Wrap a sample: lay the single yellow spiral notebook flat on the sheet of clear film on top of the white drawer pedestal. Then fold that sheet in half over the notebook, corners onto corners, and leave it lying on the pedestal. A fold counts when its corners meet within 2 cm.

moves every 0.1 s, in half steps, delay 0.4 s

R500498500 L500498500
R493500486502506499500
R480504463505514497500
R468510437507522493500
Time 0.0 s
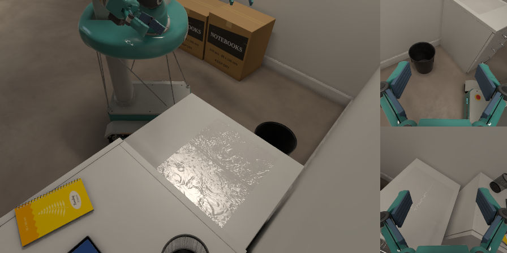C549 R480582400580537453470457415096e466517474 L570632573517540410402494480096e519550634

R460514419509530492500
R454514410511534491500
R453514409511534491500
R452516407511534491500
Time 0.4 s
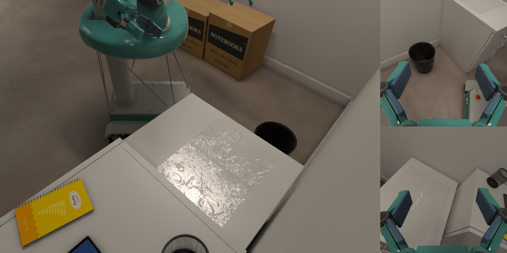C549 R476583392576536446460460417096e463518470 L570632573516540410402494480096e519550634

R452520407509536492500
R453522409509536492500
R453524409511536491500
R450528408511536491500
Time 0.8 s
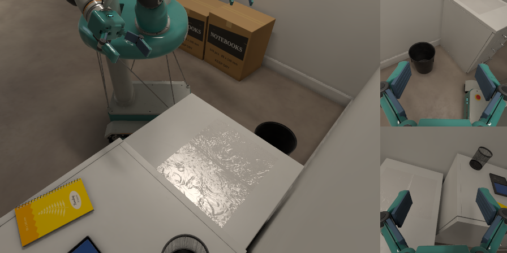C549 R466587372564537432439471426096e458522461 L570632573516540410402494480096e519550634

R450532408511536491500
R451536410512536492500
R453538409510536493500
R451540410509536492500
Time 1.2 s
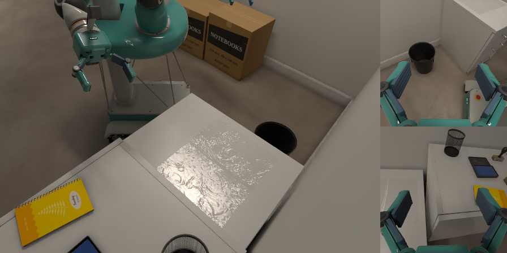C549 R456593352547539421420481443096e455529451 L570632573517540410402494480096e519550634

R452544411511534491500
R452544411511534491500
R454542413509534492500
R460536426507530493500
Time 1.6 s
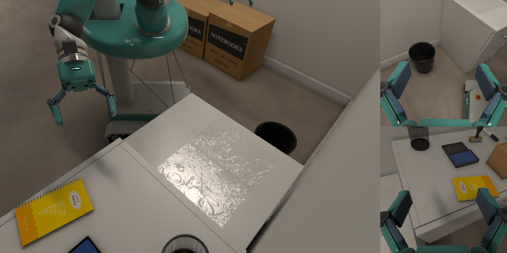C549 R446602332529543414407490464096e451540439 L570632573517540410402494480096e519550634

R470528441507524496500
R480514463503516498500
R489502483
hold
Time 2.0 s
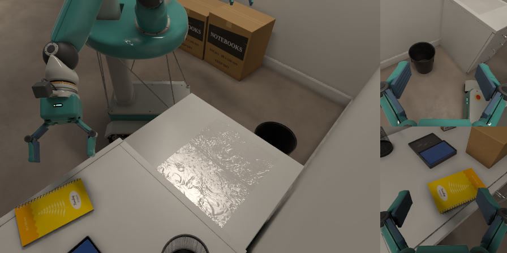C549 R437612314511549413401499486096e449556428 L570632573517540410402494480096e519550634

hold
hold
hold
hold
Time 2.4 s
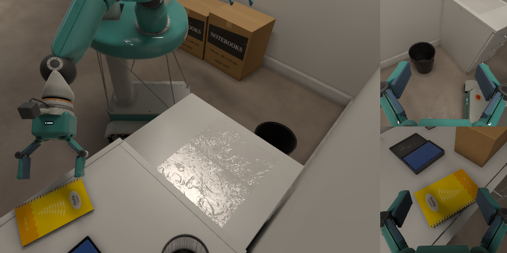C549 R434614309506550414400500493096e448562425 L570632573517540410402494479096e519550634

R500496500
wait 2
R501500497500500500479
R505518487
R510538476500500500468
R509550474500502500500
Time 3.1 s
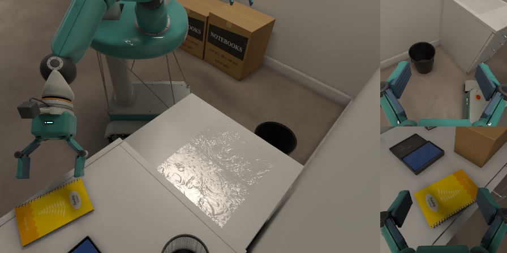C549 R434614309506550414400500493096e448562425 L570632573517540410402494479096e519550634

R508548480
R503536491
R499524496
R499512498
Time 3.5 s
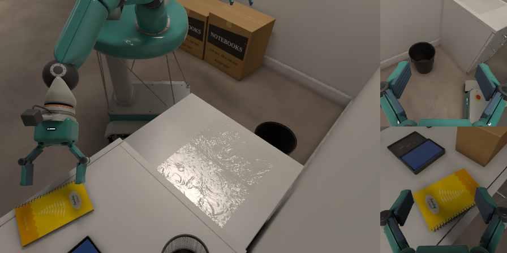C549 R436621305505550414400500494075e449570422 L570632573517540410402494479096e519550634

hold
hold
hold
R500498500
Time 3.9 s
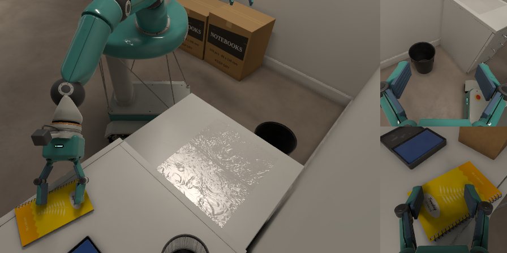C549 R436627304505550414400500494064e449575420 L570632573517540410402494479096e519550634

R500502500
R500504500
R500506500
R507506510500496500500
R520508530500490500500
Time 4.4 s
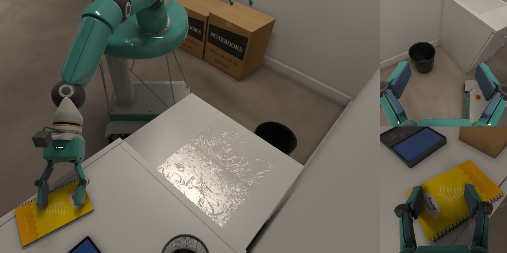C549 R436628304505550413400500494064e449575420 L570632573517540410402494479096e519550634

R529508543503486501500
R530508548503484501500
R530508548503484501500
R530508548503484501500
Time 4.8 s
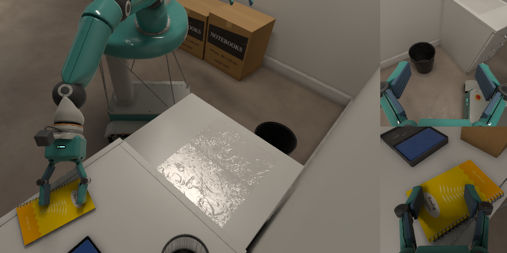C549 R439628308509549413401500489064e449572421 L570632573517540410402494479096e519550634

R531510546503484501500
R531510546503484501500
R532510548503484501500
R532510548503484501500
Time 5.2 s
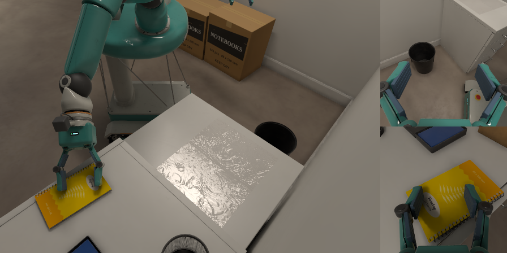C549 R446628317519549415402500478064e450562425 L570632573517540410402494479096e519550634

R531510549503484501500
R530510548503482501500
R525510537504486502500
R512510518
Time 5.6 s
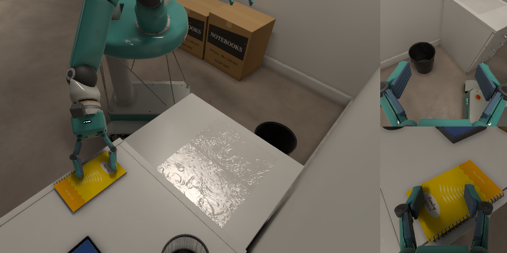C549 R452628327529549417405500467064e451555428 L570632573517540410402494479096e519550634

hold
hold
R498484501503510501500
R499468503504520499500
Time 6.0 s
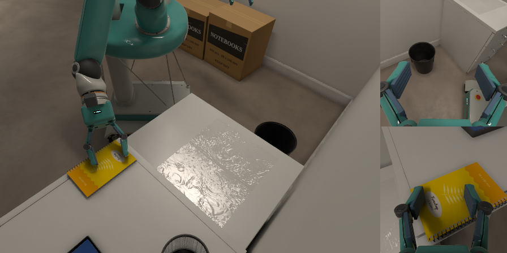C549 R456628333534549420408500461063e452551430 L570632573517540410402494479096e519550634

R497466499509528499500
R493478497513532498506
R494488494515534497500
R494490494515536497512
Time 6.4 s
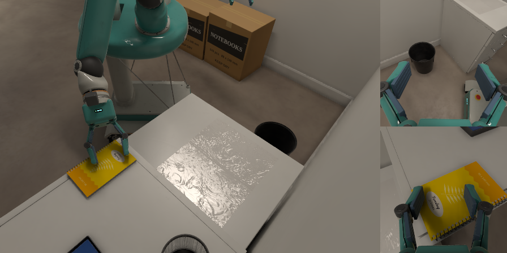C549 R456624333526551418404501470064e454548433 L570632573517540410402494479096e519550634

R492492496515536497500
R492494496515534497505
R493496493515534497500
R493496493515536497504
